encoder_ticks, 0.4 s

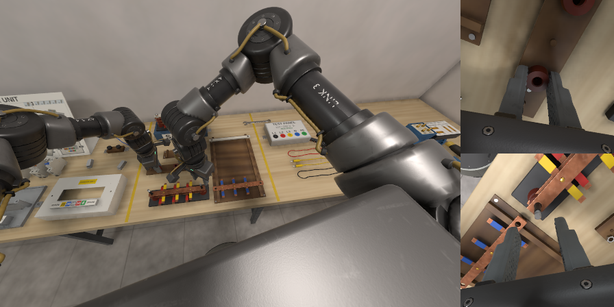R joints 104 -4 -117 109 -59 4 66, 415 -5 117, 1 1 -100, 72 69 1, 38. L joints 91 13 -125 73 -56 11 63, 591 176 22, 0 0 -100, -100 0 0, 22. Torso joints 806. Base. Camera 120 -23 643, 57 -19 -80, -32 -95 0
3234,2007,712,3285,1379,2099,2803,38,3080,2192,623,2878,1407,2170,2767,22,806,0,0,2048

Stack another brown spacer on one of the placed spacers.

3253,2095,615,3403,1455,2029,2225,38,3108,2209,636,2927,1390,2164,2788,1,805,0,0,2048
